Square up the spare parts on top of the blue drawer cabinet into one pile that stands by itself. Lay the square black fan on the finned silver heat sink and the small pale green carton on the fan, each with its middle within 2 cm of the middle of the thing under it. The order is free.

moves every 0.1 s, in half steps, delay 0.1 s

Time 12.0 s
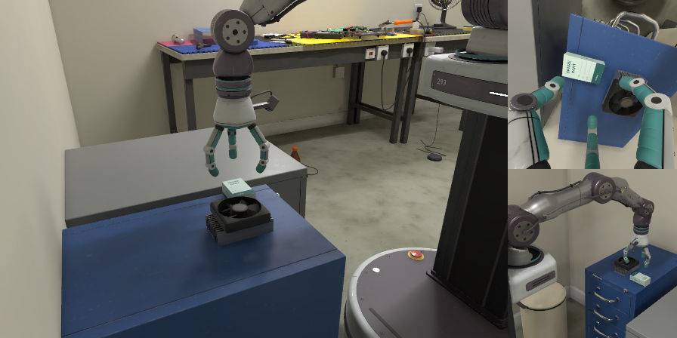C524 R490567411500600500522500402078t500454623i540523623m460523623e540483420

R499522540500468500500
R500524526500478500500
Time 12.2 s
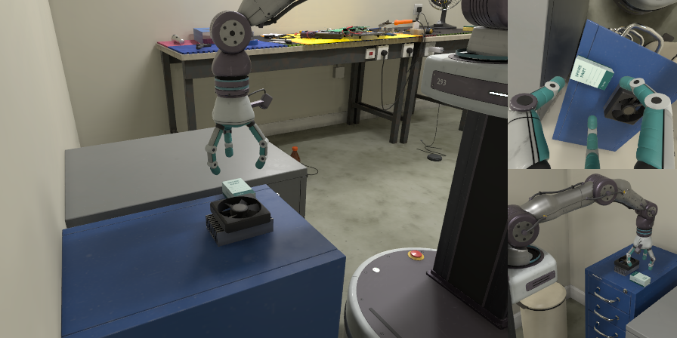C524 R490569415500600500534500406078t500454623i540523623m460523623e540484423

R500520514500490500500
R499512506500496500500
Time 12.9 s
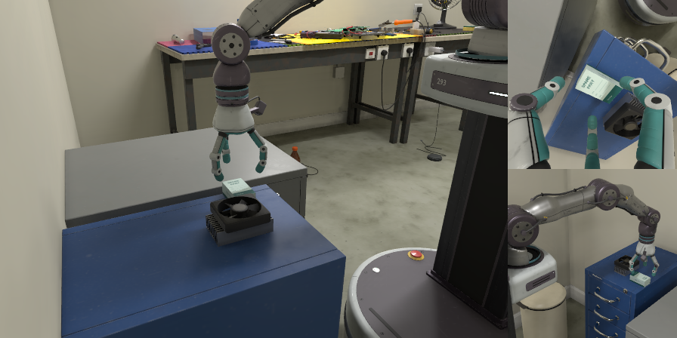C524 R489573418500600500541500409078t500454623i540523623m460523623e539487424

R496530499
R496544499
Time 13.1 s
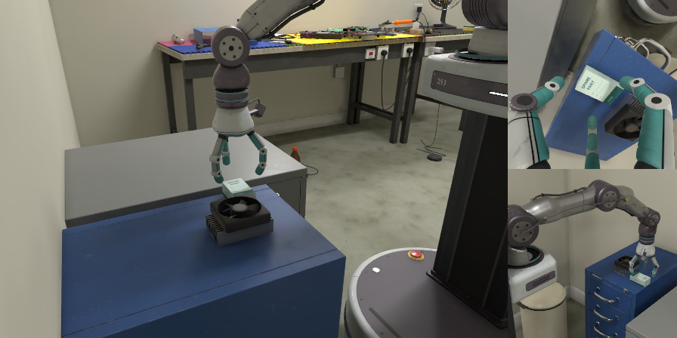C524 R489576418500600500541500409078t500454623i540523623m460523623e539490424

R498548502
R498540502
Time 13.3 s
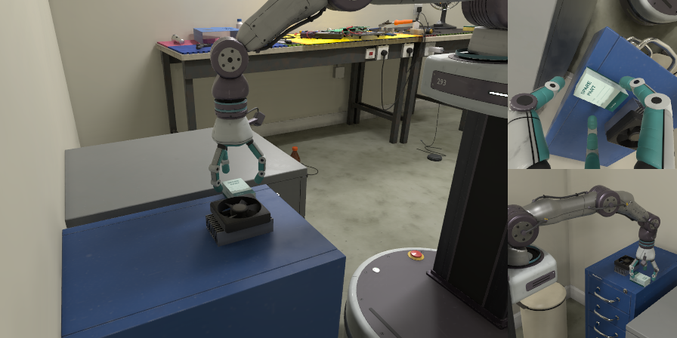C524 R489581418501600500541500409078t500454623i540523623m460523623e538495424

R500528502
R500514500
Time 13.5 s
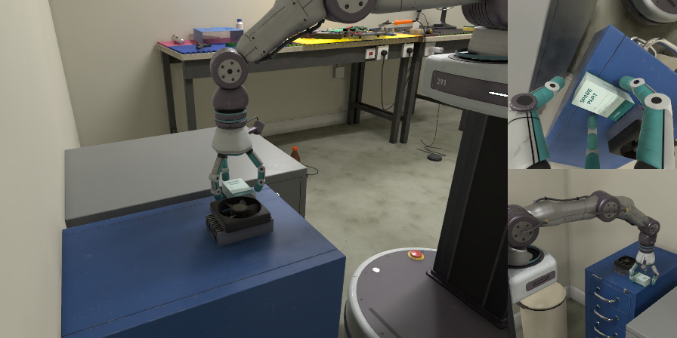C524 R489584418500600500541500409078t500454623i540523623m460523623e538498424

hold
hold
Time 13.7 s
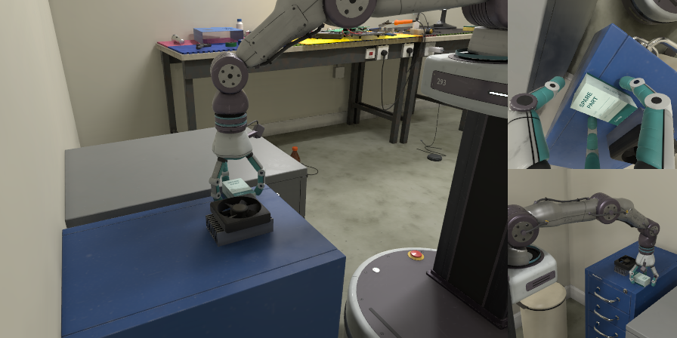C524 R488585418500600500541500409078t500454623i540523623m460523623e538499423

Rt500507500i495497500m505497500
Rt500513500i489494500m511494500
hold
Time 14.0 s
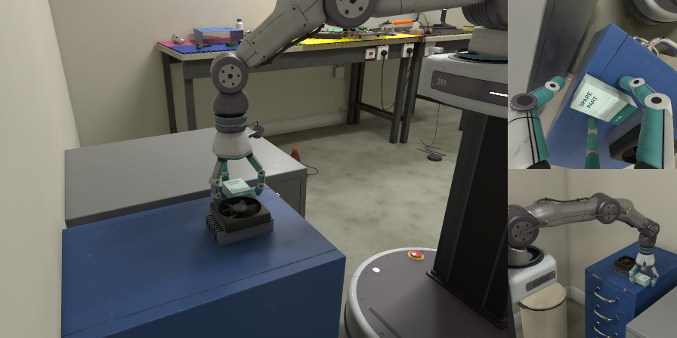C524 R488585418500600500541500409073t500457623i538522623m462522623e538499423

Rt500511500i490494500m510494500
Rt500511500i490494500m510494500
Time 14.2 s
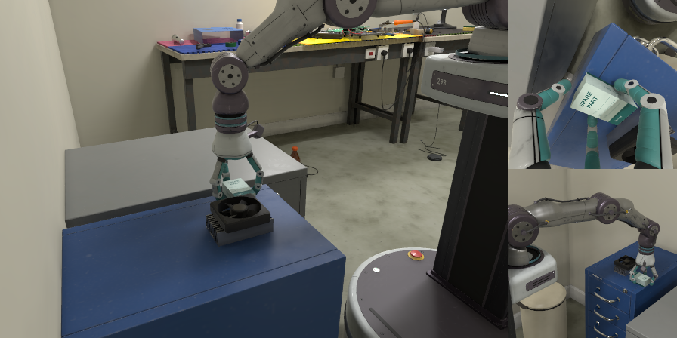C524 R488585418500600500541500409057t500466623i531518623m469518623e538499423

Rt500502500i496498499m504498499
Rt500506499i492495498m508495498
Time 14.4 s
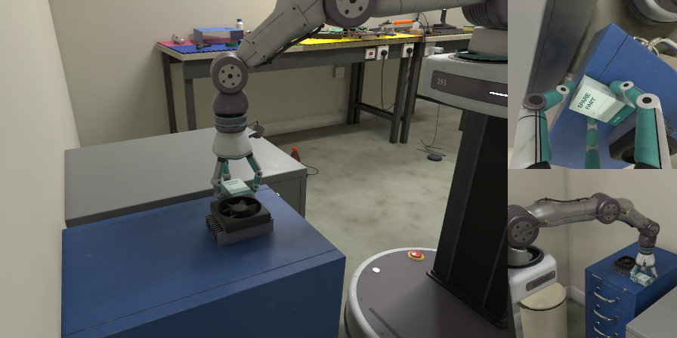C524 R488585418500600500541500409046t500471623i526515623m474515623e538499423

Rt500507498i490494497m510494497
Rm510494497
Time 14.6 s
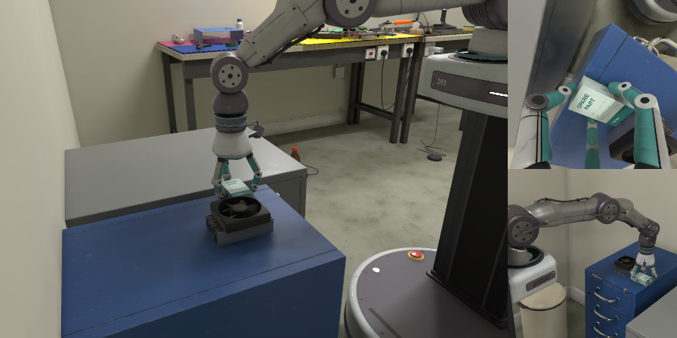C524 R488585418500600500541500409045t500472623i525515623m475515623e538499423

Rt500507498i490494497m510494497
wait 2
R502484502
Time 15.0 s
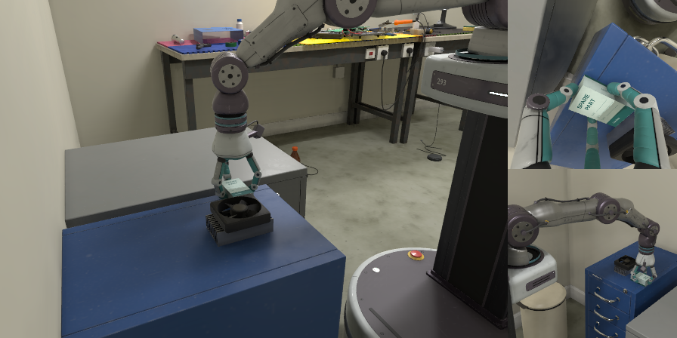C524 R488585418500600500541500409043t500473623i525514623m475514623e538499423

R502468502
R502444502
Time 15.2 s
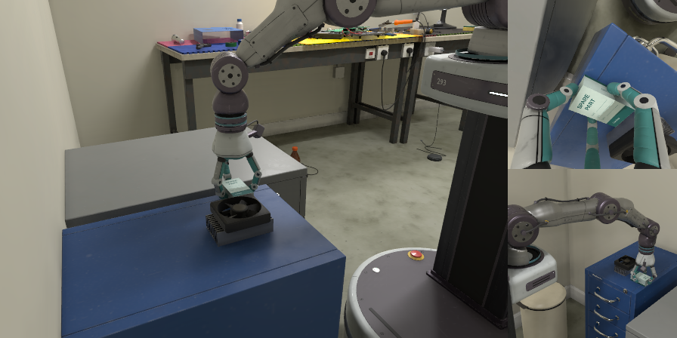C524 R488583418500600500541500409043t500473623i525514623m475514623e538496424

R503428496
R505424476
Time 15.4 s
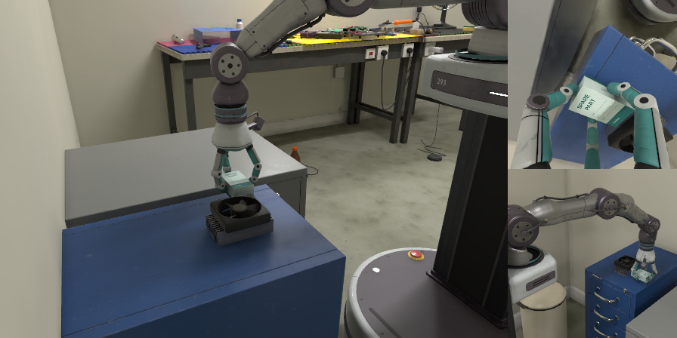C524 R488577418500600500541500409043t500473623i525514623m475514623e539489423

R507432450
R508458424
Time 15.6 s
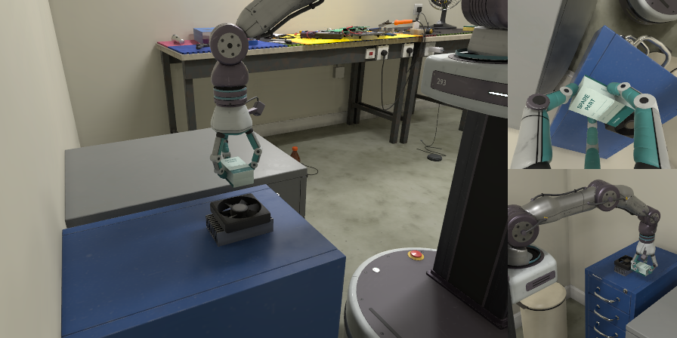C524 R489569415500600500541500409043t500473623i525514623m475514623e540484421

R508484410
R510502413
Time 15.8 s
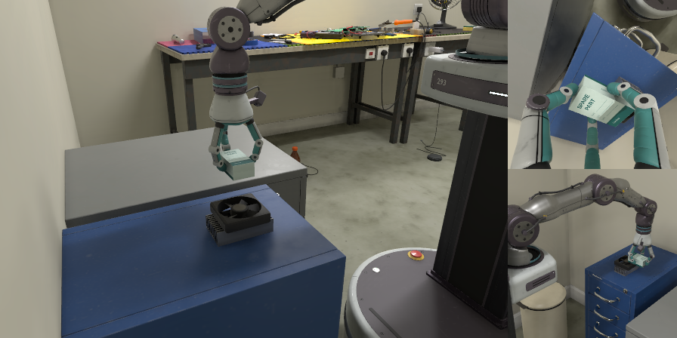C524 R489565406500600500541500409043t500473623i525514623m475514623e541485416

R508508426
R504512452
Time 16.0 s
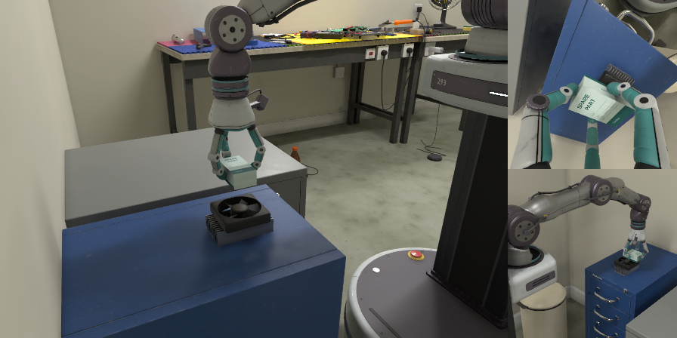C524 R490566397500600500541500409043t500473623i525514623m475514623e542488411

R503516474
R501512490
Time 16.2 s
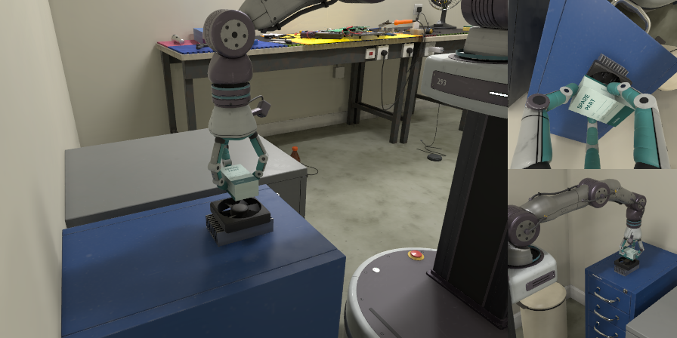C524 R490567392500600500541500409043t500473623i525514623m475514623e542491409

hold
hold
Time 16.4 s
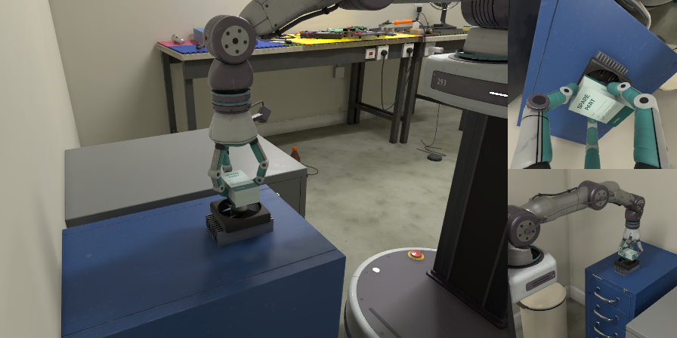C524 R491569391500600500541500409043t500473623i525514623m475514623e542492409

hold
R502510502
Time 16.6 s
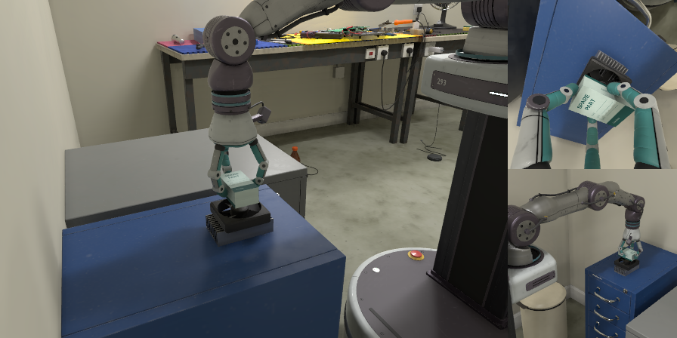C524 R491569392500600500541500409043t500473623i525514623m475514623e542492409

R502522502
R500524502
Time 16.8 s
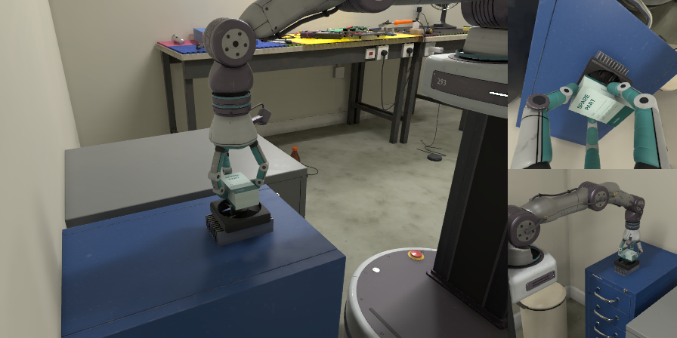C524 R491571392500600500541500409043t500473623i525514623m475514623e542494409

R500518502t500505499i492496498m508496498
Rt500502499i497499499m503499499
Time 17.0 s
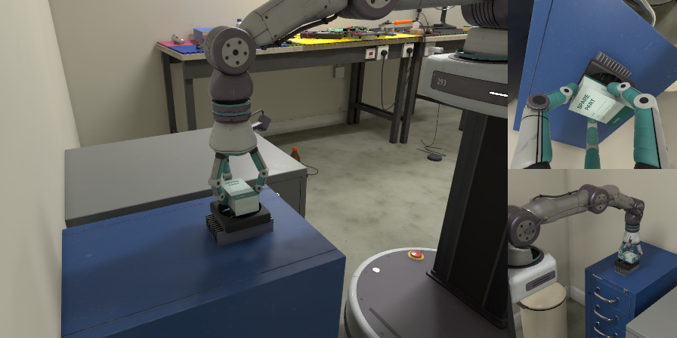C524 R491573392500600500541500409043t500473623i525514623m475514623e542496409

Rt500499500i501501500m499501500
Rt500497500i503502500m497502500
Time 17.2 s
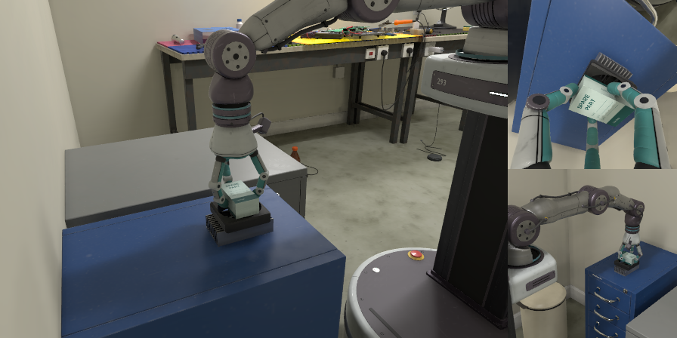C524 R491573392500600500541500409046t500472623i526515623m474515623e542496409

Rt500495500i504502500m496502500
Rt500488500i510506500m490506500
Ri508504500m492505500
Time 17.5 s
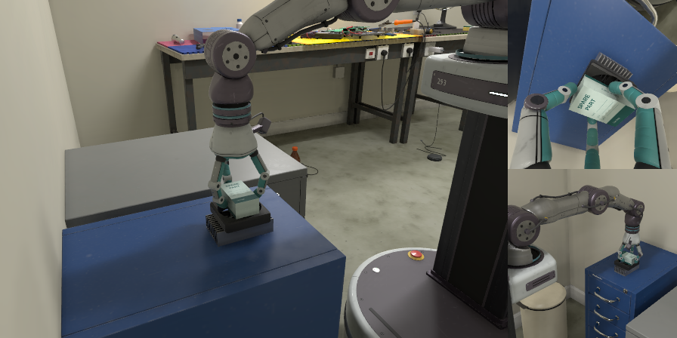C524 R491573392500600500541500409051t500468623i528516623m472516623e542496409

hold
hold
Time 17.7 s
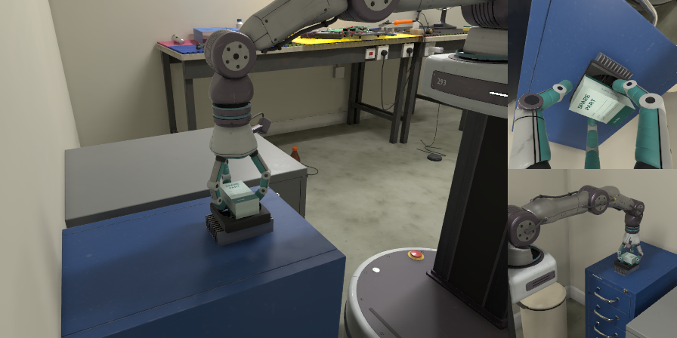C524 R491573392500600500541500409065t500461623i534520623m466520623e542496409

hold
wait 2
R500486502
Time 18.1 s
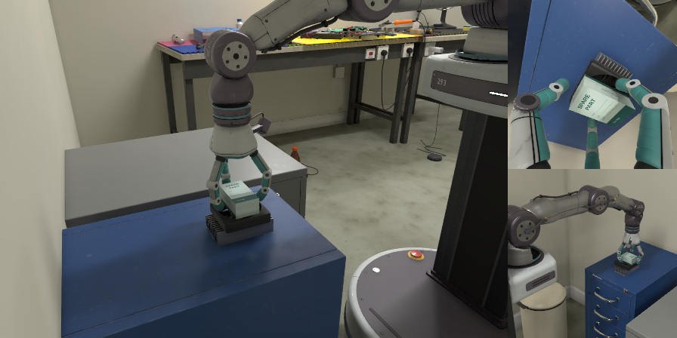C524 R491573392500600500541500409068t500459623i535520623m465520623e542496409

R502470502t500494500i505503500m495503500
R504450503t500482500i516509500m485509500
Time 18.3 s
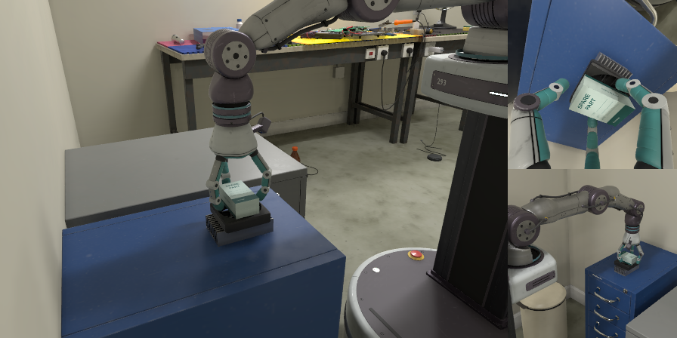C524 R490572392500600500541500409068t500459623i535520623m465520623e542494409

R507434505t500472500i523513500m478513500
R519422509t500479500i519511500m481511500
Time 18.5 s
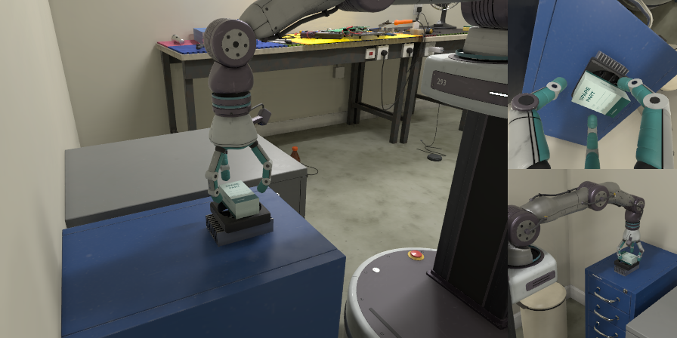C524 R491566392500600500541500409089t500448623i544525624m456525624e543487409

R536418515
R558426522t500497500
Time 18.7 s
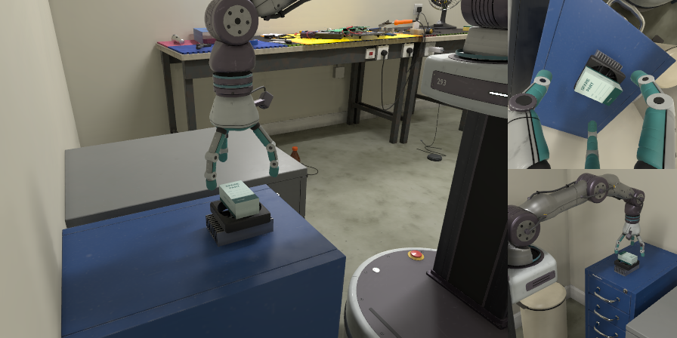C524 R493558392500600500541500409119t500433623i558533623m443533623e545476410

R571440528
R571454528
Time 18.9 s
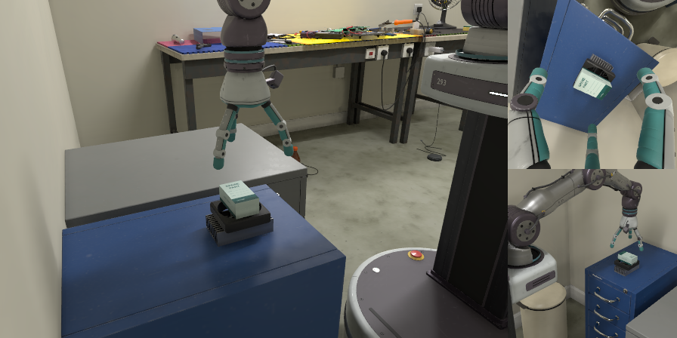C524 R499551395499600500541500409119t500431623i559534623m441534623e550465412

R563466525
R548476519
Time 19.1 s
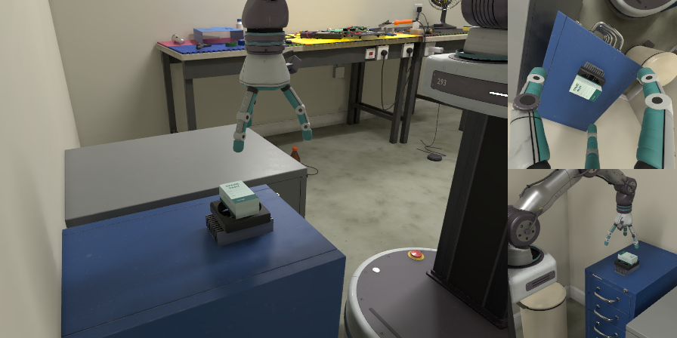C524 R506546397499600500541500409119t500431623i559534623m441534623e554457413

R533484512
R515492508
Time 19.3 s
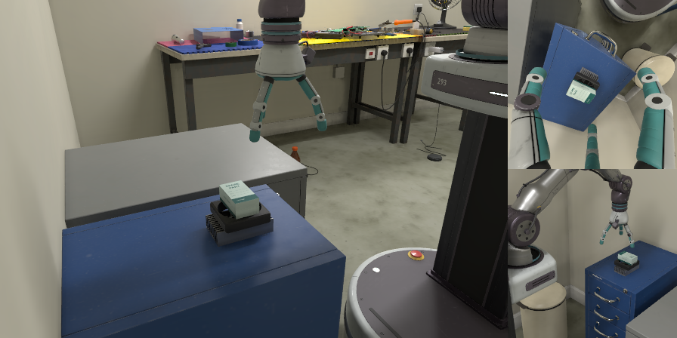C524 R511544399499600500541500409119t500431623i559534623m441534623e557454414

R505498505
hold
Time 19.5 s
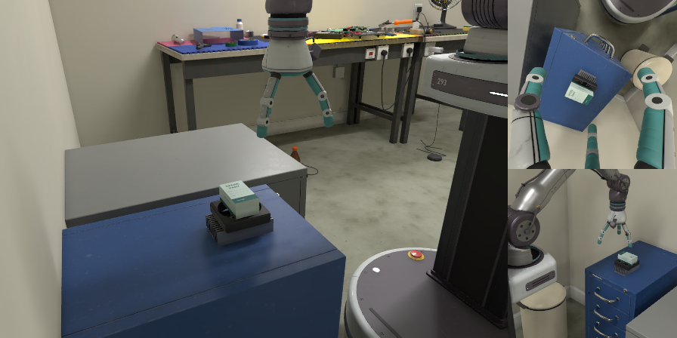C524 R512543399500600500541500409119t500431623i559534623m441534623e557453414

hold
hold
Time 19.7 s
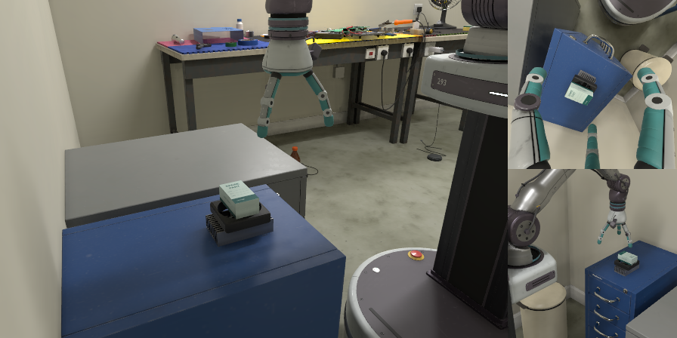C524 R512544399500600500541500409119t500431623i559534623m441534623e557453414

hold
hold
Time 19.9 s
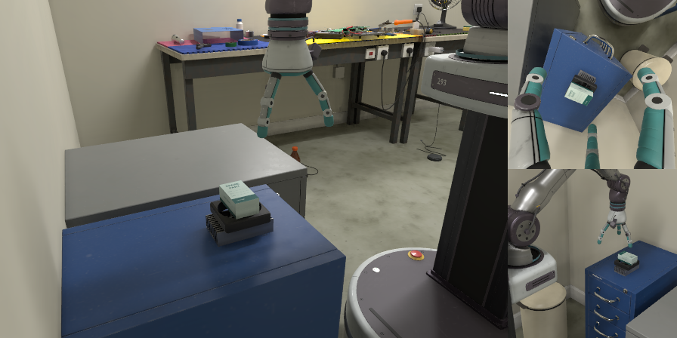C524 R512544399500600500541500409119t500431623i559534623m441534623e557453414

hold
hold
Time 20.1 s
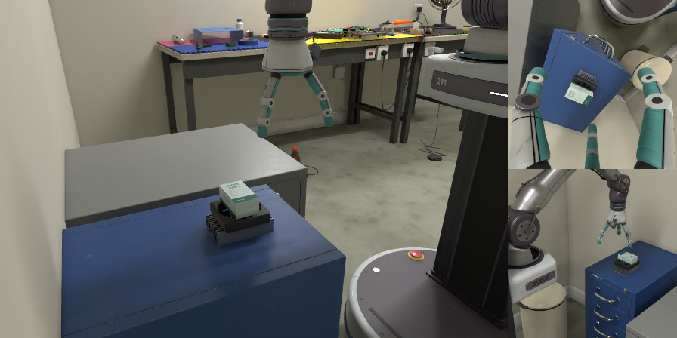C524 R512544399500600500541500409119t500431623i559534623m441534623e557453414

hold
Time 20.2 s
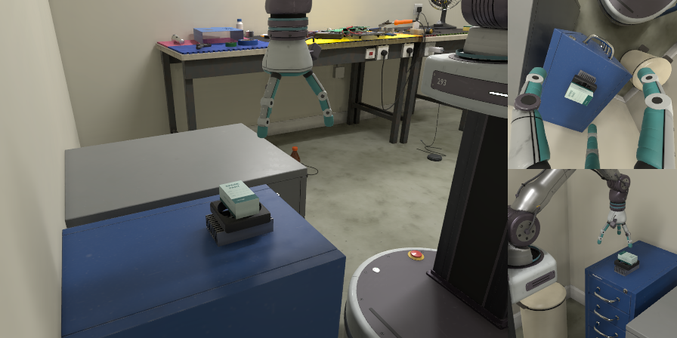C524 R512544399500600500541500409119t500431623i559534623m441534623e557453414

hold
hold
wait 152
done
